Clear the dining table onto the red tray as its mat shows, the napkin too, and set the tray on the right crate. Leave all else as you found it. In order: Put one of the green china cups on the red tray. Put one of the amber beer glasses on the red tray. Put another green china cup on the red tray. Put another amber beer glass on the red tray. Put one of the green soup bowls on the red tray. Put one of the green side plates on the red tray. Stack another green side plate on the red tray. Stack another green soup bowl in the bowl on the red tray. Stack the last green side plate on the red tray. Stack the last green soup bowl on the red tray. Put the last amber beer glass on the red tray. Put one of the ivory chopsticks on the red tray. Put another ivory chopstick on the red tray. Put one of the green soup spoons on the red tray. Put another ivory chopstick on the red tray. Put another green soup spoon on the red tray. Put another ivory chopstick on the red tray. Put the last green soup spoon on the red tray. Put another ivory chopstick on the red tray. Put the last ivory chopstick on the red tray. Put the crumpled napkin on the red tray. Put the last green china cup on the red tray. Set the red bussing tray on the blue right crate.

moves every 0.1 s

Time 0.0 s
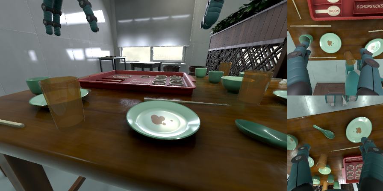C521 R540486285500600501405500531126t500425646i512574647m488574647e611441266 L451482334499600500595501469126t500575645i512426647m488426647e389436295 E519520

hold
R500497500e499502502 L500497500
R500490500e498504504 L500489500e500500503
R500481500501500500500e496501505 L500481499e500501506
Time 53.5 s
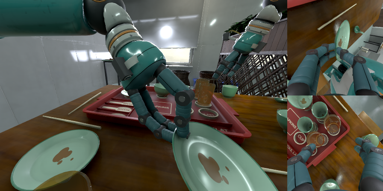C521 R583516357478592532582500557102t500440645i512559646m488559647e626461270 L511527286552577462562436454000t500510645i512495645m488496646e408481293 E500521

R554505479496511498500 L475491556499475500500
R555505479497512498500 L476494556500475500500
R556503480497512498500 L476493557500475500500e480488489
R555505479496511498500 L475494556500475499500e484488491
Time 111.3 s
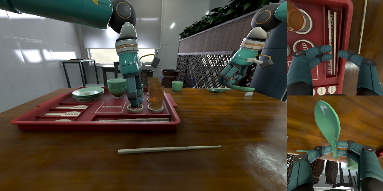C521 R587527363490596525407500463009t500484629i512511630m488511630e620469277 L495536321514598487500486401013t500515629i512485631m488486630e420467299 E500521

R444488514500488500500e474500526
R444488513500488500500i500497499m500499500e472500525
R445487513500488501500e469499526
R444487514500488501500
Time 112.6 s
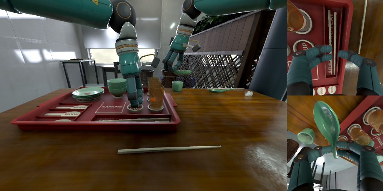C521 R532515375480596519429500429009t500484629i512511630m488511630e582467300 L495536321514598486500486401013t500515629i512485631m488486630e420467299 E500521

B500500501
B500499506
B499497516
B498495528
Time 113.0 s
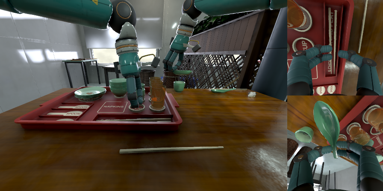C521 R532515375480596519429500429009t500484629i512511630m488511630e582467300 L495536321514598486500486401013t500515629i512485631m488486630e420467299 E500521

B497493539
B497491549
B496489558
B496488565
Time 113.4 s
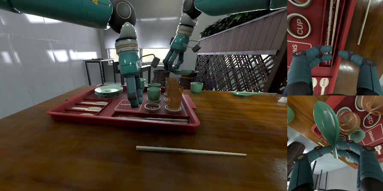C521 R532515375480596519429500429009t500484629i512511630m488511630e582467300 L495536321514598487500486401013t500515629i512485631m488486630e420467299 E500521

B496487570
B496486574
B496486577
B495486577
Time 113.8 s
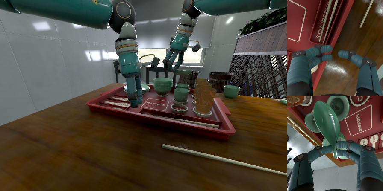C521 R532515375480596519429500429009t500484629i512511630m488511630e582467300 L495536321514598487500486401013t500515629i512485631m488486630e420467299 E500521

B495486575
B496486572
B496487567
B496489560
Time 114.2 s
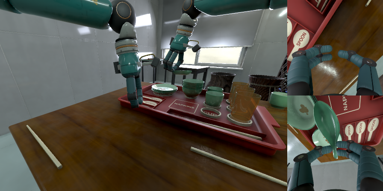C521 R532515375480596519429500429009t500484629i512511630m488511630e582467300 L495536321514598487500486401013t500515629i512485631m488486630e420467299 E500521

B497491552
B498492543
R500500500 B498494532
B498496521
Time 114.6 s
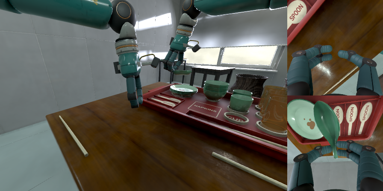C521 R532515375481596519429500429009t500484629i512511630m488511630e582467300 L495536321514598487500486401013t500515629i512485631m488486630e420467299 E500521

B499498510
hold
hold
R497512499501500501500 L495500500500493500500t500502500i500498500m500498500
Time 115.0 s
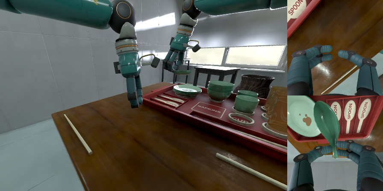C521 R532515375480596519429500429009t500484629i512511630m488511630e582467300 L495536321514598486500486401013t500515629i512485631m488486630e420467299 E500521

R494525498503500503500 L489499499501484501500t500504500i500497500m500496500
R491537497504500504500 L482499498501476502500i500497500
R490542497505499505500 L479498498501471502500
R491541497504499504500 L477498497501469502500
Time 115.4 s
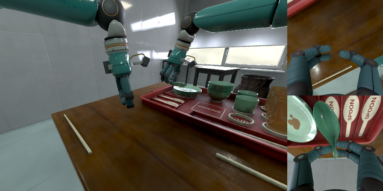C521 R529530375475594524429500429009t500484629i512511630m488511630e585476299 L488535321515599493533488406019t500519629i512482631m488482630e412465296 E500521

R494533498503500503500 L477498497500468503500
R497523499 L477498497500467503500
R499515500 L477499498500467503500
R500507500 L477499498499467503500e485490491
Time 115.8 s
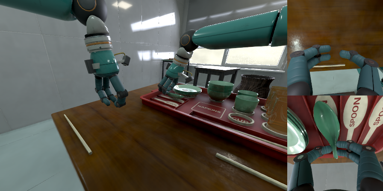C521 R527541374473592527429500429009t500484629i512511630m488511630e586483297 L478534320512599501574491433020t500519629i512482631m488482630e403462292 E500521

L477498498499467502500
L478497498499468502500
L477499497498468503500
L477499498498467503500
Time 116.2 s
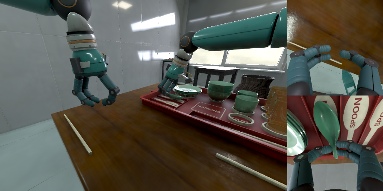C521 R527542374473592527429500429009t500484629i512511630m488511630e586483297 L468534318507600504597494476020t500519629i512482631m488482630e396459288 E500521

R500500500 L477498498498467502500
L478498498498467502500
L477498498497467502500
L477498499497468501500e489494490
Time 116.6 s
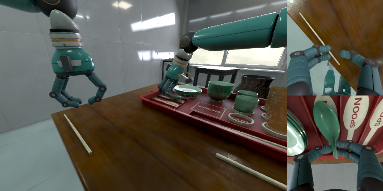C521 R527542374473592527429500429009t500484629i512511630m488511630e586483297 L457533317502600504596497526020t500519629i512482631m488482630e391458283 E500521

L478499499498468501500e488493489
R500500500 L480499498498470501500
L482499498497475501500
L488499500498483500500
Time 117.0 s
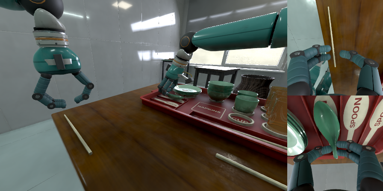C521 R527542374473592527429500429009t500484629i512511630m488511630e586483297 L448532317500600501576500565020t500519629i512482631m488482630e387456279 E500521

L494499500499491500500
L497500499500496500500
hold
hold
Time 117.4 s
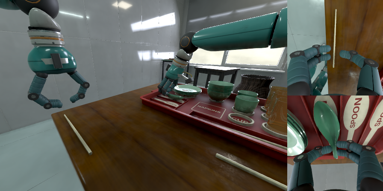C521 R527542374473592527429500429009t500484629i512511630m488511630e586483297 L447532316500600500570500572020t500519629i512482631m488482630e385456278 E500521

Rt500504498i500499500m500499501
hold
hold
Rt500502499m500499500 L504509497
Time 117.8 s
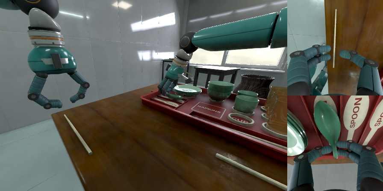C521 R527542374473592527429500429010t500485630i512511631m488511631e586483297 L447532316500600500570500572020t500519629i512482631m488482630e385456278 E500521

R500499500t500499500i500499499m500500499 L508519492
R500499500t500498500i500501499m500501499 L511528488499499500500
R500498500t500497499i500503499m500503499 L513532487
Rt500496500i500505500m500505500 L511530489500500500500
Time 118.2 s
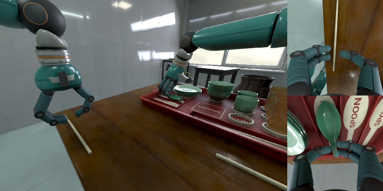C521 R527541374473592527429500429012t500483630i512512630m488512630e586483297 L451543312500600500569500572020t500519629i512482631m488482630e388462281 E500521

R500496500t500493500i500510500m500509500 L508524491e506510506
R500485500t500495500 L504517495
R500471500t500497500e504483502 L501512499
R501456500500502500500e505475502
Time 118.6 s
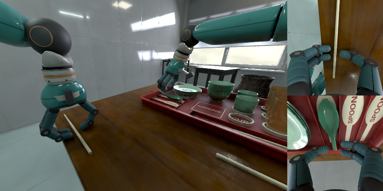C521 R527534374473592527429500429026t500477629i512521630m488520630e587479298 L453551310500600500569500572020t500519629i512482630m488482630e389465283 E500521

R505450498500506500500e508473501 L500502500
R519458489500515500500 Lm500500501
R535472479499523500500
R546487474499526500500 L500502500
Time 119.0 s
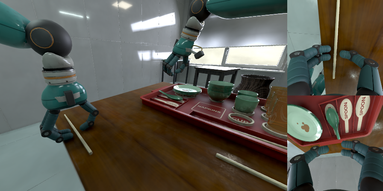C521 R535517369479592532416500446027t500477629i512522630m488521630e597470295 L453551310500600500569500572020t500519629i512482630m488482630e390465283 E500521

R550497471498527500500 Lt500500501
R551502470498528500500 Li500499501
R551502470498528500500e535490472
R551502471498527500500e532488471
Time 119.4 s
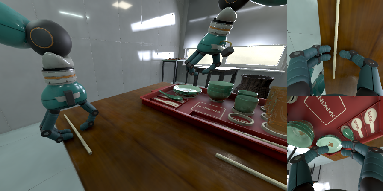C521 R558516357494593536401500485027t500477629i512522630m488521630e614466283 L453551310500600500569500572020t500519629i512482630m488482630e389465283 E500521

R551502471499527500500 Li500499501
R551502471499528500500 Lt500501501i500499502
R551501471498528500500
R551502471498527500500
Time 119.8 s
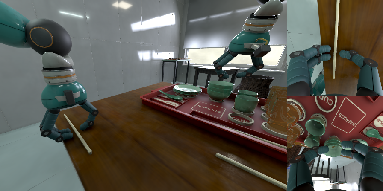C521 R581517344509594534404500526027t500477629i512522630m488521630e627462269 L453551310500600500569500572020t500519629i512482630m488482630e389465283 E500521

R551502471499527500500
R551501472499528500500
R552501472498528501500
R552502471498527501500 Lm500499502
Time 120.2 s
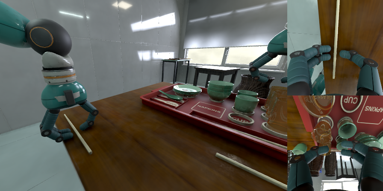C521 R604518331521594526423500564027t500477629i512522630m488521630e634456254 L453551310500600500569500572020t500519630i512482630m488482630e389465283 E500521

R552502471499527500500
R551502472499527500500
R552502472499528500500 Lm500499501
R552502471500528501500
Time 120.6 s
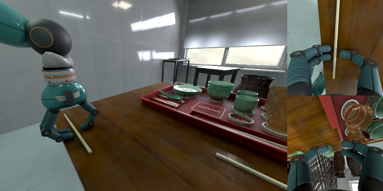C521 R628519318529595514456500590027t500477629i512522630m488521630e637449241 L453551310500600500569500572020t500519630i512482631m488482631e389465283 E500521

R552501471500527501500
R553501471499527500500 Li500498501
R552502472499527500500
R552502472500527501500 Lt500501500
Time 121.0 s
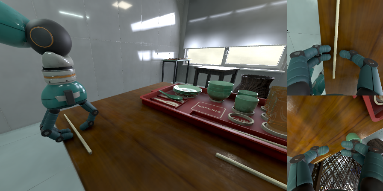C521 R651519305531595501496500600027t500477629i512522630m488521630e637443233 L453551310500600500569500572020t500519630i512482631m488482631e389465283 E500521

R553501471500527501500
R553501471500527500500
R553502471500527500500
R553501471500527500500
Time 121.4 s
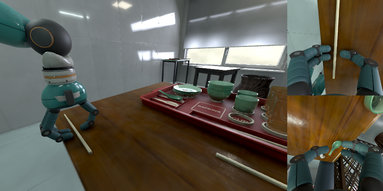C521 R674520292527596489537500593027t500477629i512522630m488521630e637441231 L453551310500600500570500572020t500520629i512482630m488482631e390465283 E500521

R552501471500527500500 Li500498502
R552502471500528500500 Lm500498501
R551505472501526499500
R540518477500519499500
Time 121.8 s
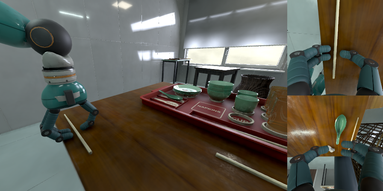C521 R696522279519596480571500570027t500477629i512522630m488521630e638448235 L453551310500600500569500572021t500520629i512482630m488482630e389465283 E500521

R527529485500512499500
R513525493e501517512
R504513498500501499500e500505506
R500505501 Lt500499500m500499501
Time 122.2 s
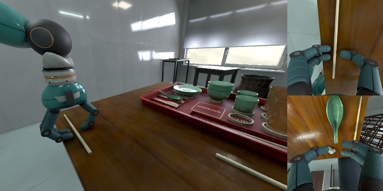C521 R703531275517596478578500562027t500477629i512522630m488521630e639456241 L453551310500600500569500572021t500520630i512482631m488482631e390465283 E500521

R500504501
hold
R500500500
hold
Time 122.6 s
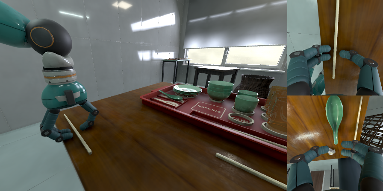C521 R704532275517596478578500562027t500477629i512522630m488521630e639456241 L453551310500600500569500572020t500519629i512482631m488482631e390465283 E500521

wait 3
R500500501
hold
hold
R499500501
hold
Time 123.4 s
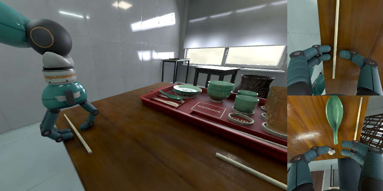C521 R703532276517596478578500562027t500477629i512522630m488521630e639456241 L453551310500600500569500572020t500519629i512482631m488482630e390465283 E500521

Lm500500502
R500506501 Lt500495500i500504501m500505501
R500516503 L500501500i500505500m500505500
R499524505 L500500500i500505500m500505500
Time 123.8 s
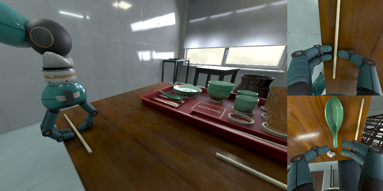C521 R703537277517596478578500562027t500477629i512522630m488521630e639458242 L453551310500600500569500572012t500515629i512485631m488485631e390465283 E500521

R500526504 Lt500497500i500505500m500505500
R500522502 Lt500497500i500505500m500505500
R500516500 Li500505500m500505500
R500509500 Lt500497500i500505500m500505500
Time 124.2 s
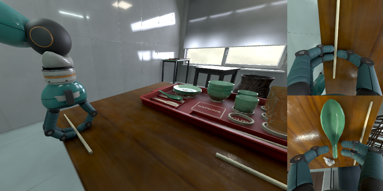C521 R703545277517596478578500562027t500477629i512522630m488521630e638465245 L453551310500600500570500572004t500512630i512490631m488491631e389465283 E500521

R500504500 Lt500496500i500505500m500505500
R500501500 Lt500500499i500501500m500501500
Lt500499498i500501498m500501498
Lt500498498i500502498m500502498
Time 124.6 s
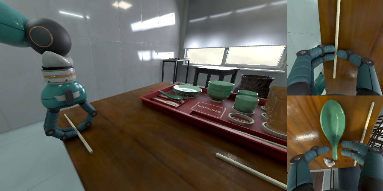C521 R703546277517596478578500562027t500477629i512522630m488521630e638465245 L453551310500600500570500572003t500512629i512492630m488492631e389465282 E500521

Lt500496498i500503498m500503498
hold
hold
L500498500
L500494500
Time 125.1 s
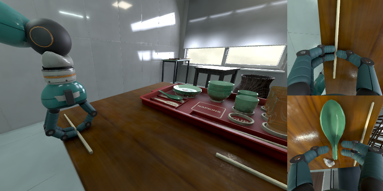C521 R703546277517596478578500562027t500477629i512522630m488521630e638465245 L453551310500600500570500572002t500511629i512492630m488492630e389465282 E500521

L500491500
L500490500
L500486500
L500479500
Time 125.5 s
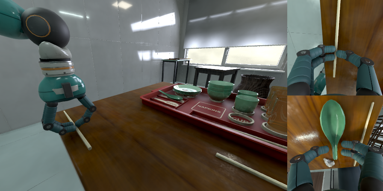C521 R703546277517596478578500562027t500477629i512522630m488521630e638465245 L453546310500600500569500572001t500511629i512493630m488493630e389463282 E500521

L500475500
L500474500
L500480500
L499491500
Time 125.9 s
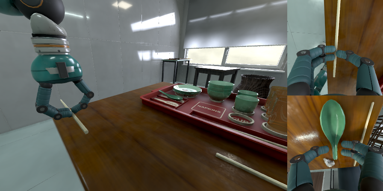C521 R703546277517596478578500562027t500477629i512522630m488521630e638465245 L453536310500600500569500572001t500511629i512493630m488493630e387458280 E500521

L500498500
hold
hold
Rt500506500i500495500m500495500
hold
